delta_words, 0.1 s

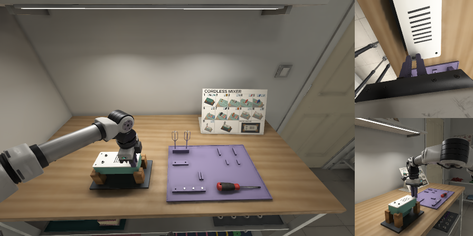R -186 497 347, 0 100 0, -3 0 100, 13. Base. Camera 638, 0 60 80, 100 0 0

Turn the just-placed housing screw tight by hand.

R right 0 ccw 30
